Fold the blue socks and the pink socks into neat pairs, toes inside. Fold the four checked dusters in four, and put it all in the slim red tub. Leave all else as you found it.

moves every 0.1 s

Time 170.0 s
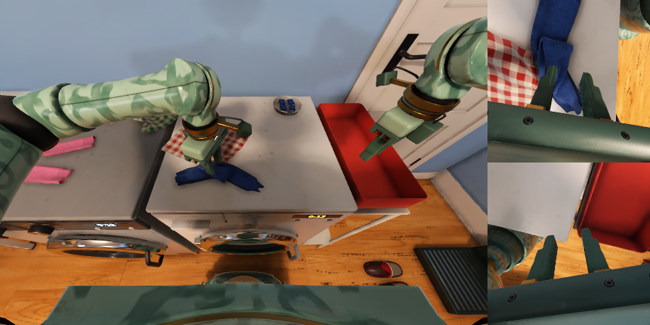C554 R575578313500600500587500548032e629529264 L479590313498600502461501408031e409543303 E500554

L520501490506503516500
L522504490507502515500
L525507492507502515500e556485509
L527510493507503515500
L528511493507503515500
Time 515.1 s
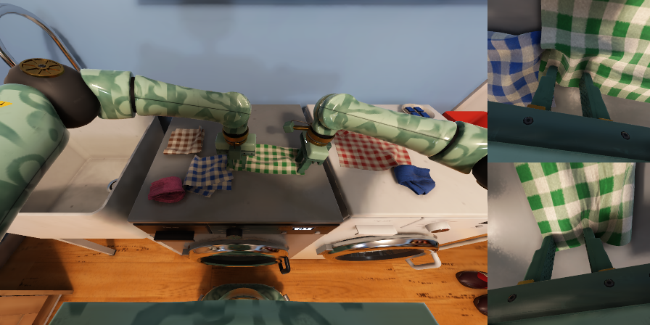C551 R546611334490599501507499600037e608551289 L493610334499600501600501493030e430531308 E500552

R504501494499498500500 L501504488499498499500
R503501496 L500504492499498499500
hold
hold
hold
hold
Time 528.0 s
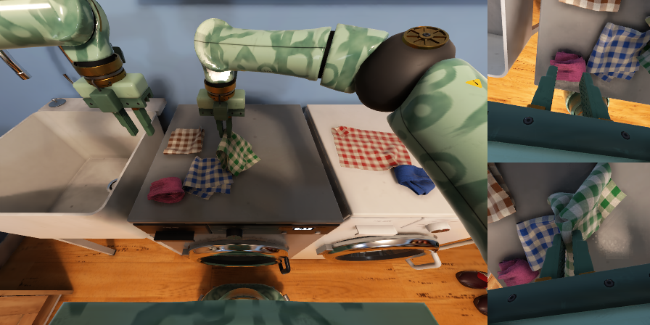C552 R486583342500600500600500498011e549523306 L436566327500600500600500499030e383511279 E500552

R500504499
R501509498
R502514498
R502517498
R503519497
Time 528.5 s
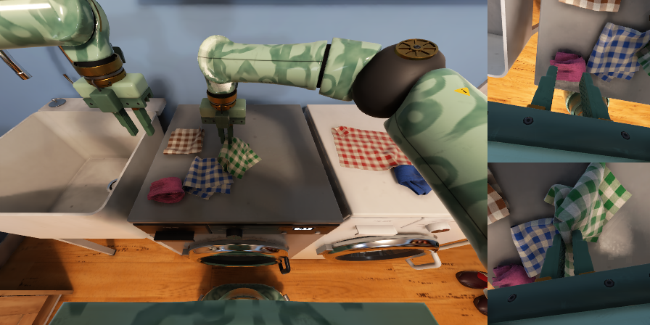C552 R486590341500600500600500499011e550526307 L436566327500600500600500499030e383511279 E500552

R505518497
R505515498
R505513498
R504509498
R503506498
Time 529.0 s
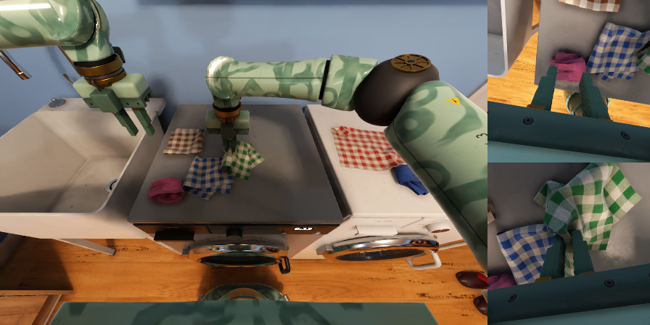C552 R489597340500600500600500499011e552530307 L436566327500600500600500499030e383511279 E500552

R502503499
hold
hold
hold
R505501499
R510502499
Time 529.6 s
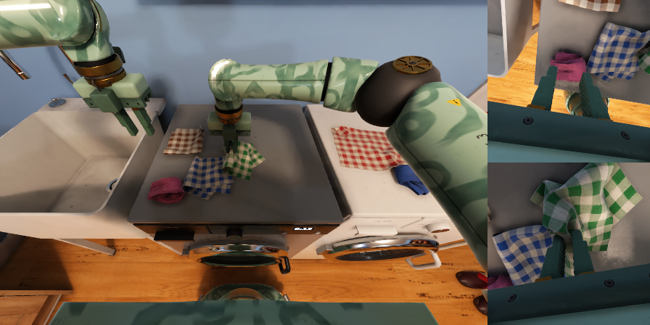C552 R490598340500600500600500499011e554531308 L436566327500600500600500499030e383511279 E500552

R516504500
R519505499
R521507499
R522508500
R521509500
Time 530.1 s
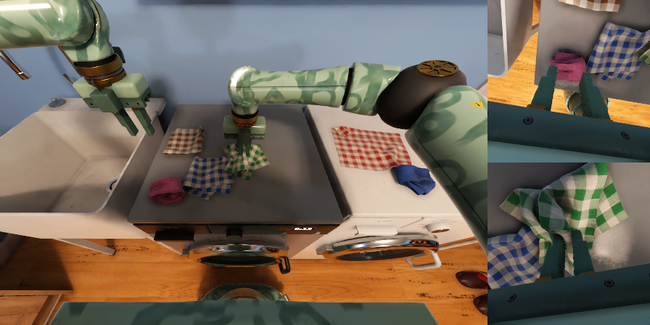C552 R501601340500600500600500499011e563532308 L436566327500600500600500499030e383511279 E500552

R520510499
R517509499
R515508499
R511506500
R507503500
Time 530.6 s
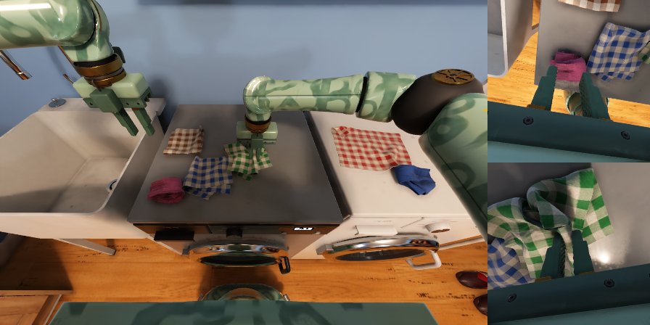C552 R508606340500600500600500499011e571535307 L436566327500600500600500499030e383511279 E500552

R503501499
R501500499
hold
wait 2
R500500499500500500506
R500501499500500500512
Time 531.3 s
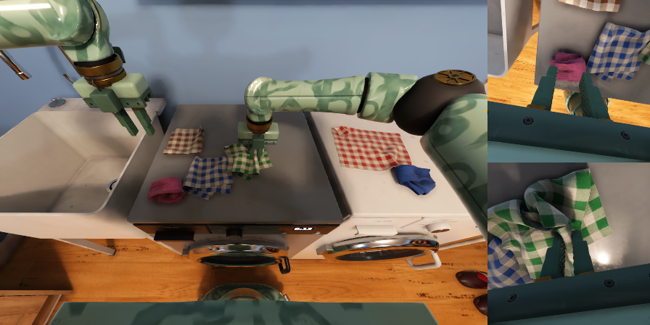C552 R509606340500600500600500499013e572535307 L436566327500600500600500499030e383511279 E500552

R500502500
R500502500500500500512
R500498499
R500492499
R500480500
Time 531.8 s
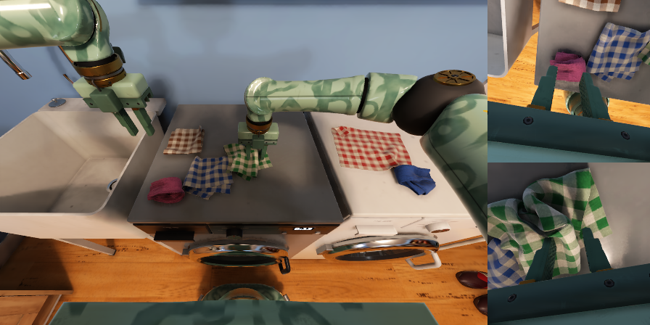C552 R509606340500600500600500499035e572535307 L436566327500600500600500499030e383511279 E500552

R502470499500500500495
R511469497
R521474495500500500495
R527477494
R527478493500500500496
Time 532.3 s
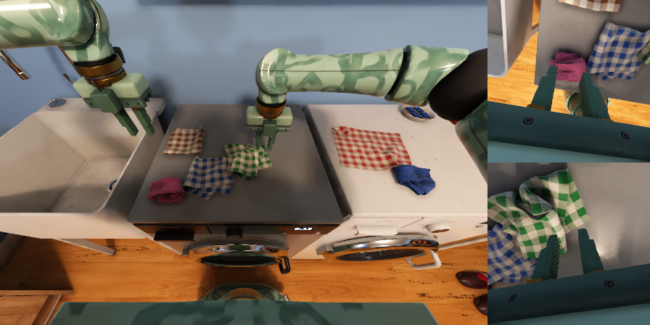C552 R516592339500600500600500499025e580526304 L436566327500600500600500499030e383511279 E500552

R524480494
R521483495
R516488496
R510492497
R505496498
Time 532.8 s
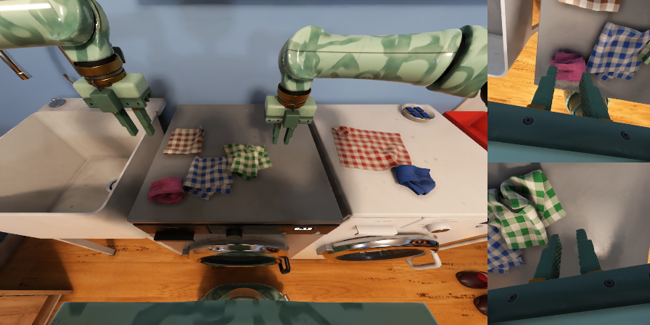C552 R526584336500600500600500499021e589521300 L436566327500600500600500499030e383511279 E500552

hold
hold
hold
R499500500500496500500 L503502501501503500500
R499501501501491500500 L506504502501507500503
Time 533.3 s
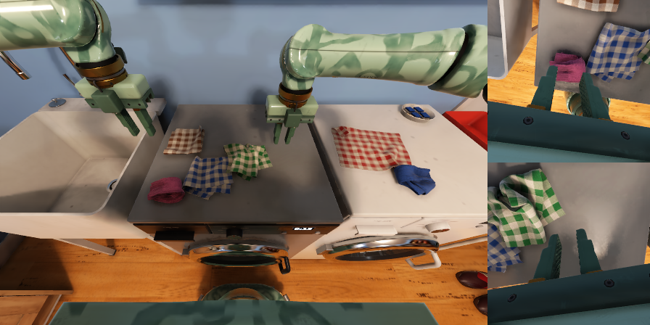C551 R526584336500600500600500503021e589521300 L437567328500600500600500495030e383511279 E500552

R500503501501486501500 L510506504501511499500
R500504501501483502500 L512508505501514498500
R499503501501482502500 L513509506502515498500
R499503502502481501503 L514509506502515499500
R499503502502481501500 L513509506502515499500
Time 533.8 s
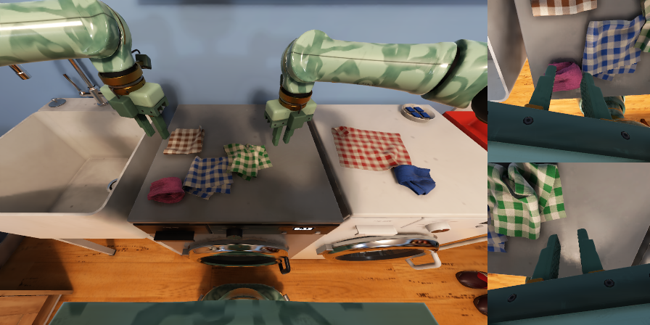C552 R526586337497600502594502534024e590526300 L443572331502600502595498470033e386515284 E500552

R499503501502482501500 L514509506502515499504
R499503501502482502500 L513509506502516498500e507505509
R499503501501481502500e502507500 L513509505501516498500e507506508
R500503502501482501500 L513509505501515499500
R499503502502482501503 L514509506502515499503
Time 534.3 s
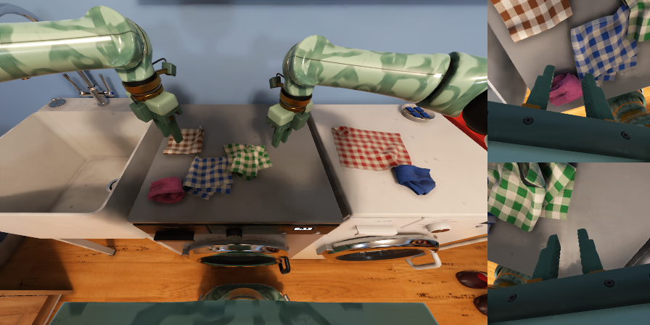C552 R525587338494600502577503564024e591530301 L450577334505600503583497444040e390519289 E500552

R499504501502482502500 L513509506502515498500
R499503501501481502500 L513508505502515498500
R500503501501481501500 L513509506502515499500
R499503502502482501500 L513509506502515499504
R499504502502482501500 L513509506502515498500
